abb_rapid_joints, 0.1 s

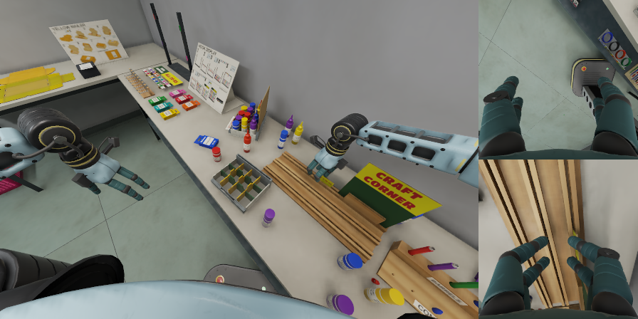R joints 97 46 -114 92 -86 71 -84, 508 -237 89, 1 -1 -100, 62 -79 1, 28, tips 19 -22 131, 19 22 131, -19 22 131, -19 -22 131. L joints 87 107 -85 135 -88 91 -62, 299 388 181, 0 0 -100, 0 -100 0, 112, tips 19 66 131, 19 -66 131, -19 -66 131, -19 66 131. Torso joints 664. Base. Camera 128 12 598, 62 9 -78, 15 -99 0
T_ROB_R: MoveAbsJ [96.9,46.2,-113.7,92.1,-86.5,71.2,-83.8], vmax, fine, tool0;
T_ROB_R: g_MoveTo 27.9;
T_ROB_R: Set_thumb [18.6,-22.3,131.3];
T_ROB_R: Set_index [18.6,21.8,130.8];
T_ROB_R: Set_middle [-18.6,21.8,131.2];
T_ROB_R: Set_ring [-18.6,-21.7,131.4];
T_ROB_L: MoveAbsJ [87.1,107.4,-85.4,135.5,-88.0,90.6,-61.9], vmax, fine, tool0;
T_ROB_L: g_MoveTo 111.7;
T_ROB_L: Set_thumb [18.6,66.1,131.0];
T_ROB_L: Set_index [18.6,-66.1,131.0];
T_ROB_L: Set_middle [-18.6,-66.1,131.0];
T_ROB_L: Set_ring [-18.6,66.1,131.0];
Set_torso [664.0];
Set_base [0.0,0.0,0.0];

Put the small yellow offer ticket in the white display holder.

T_ROB_R: MoveAbsJ [95.5,49.7,-113.7,88.4,-86.5,70.4,-100.1], vmax, fine, tool0;
T_ROB_R: g_MoveTo 28.3;
T_ROB_R: Set_thumb [18.6,-22.2,131.3];
T_ROB_R: Set_index [18.6,22.7,130.7];
T_ROB_R: Set_middle [-18.6,21.9,131.2];
T_ROB_R: Set_ring [-18.6,-21.8,131.4];
Set_base [0.1,0.1,0.0];
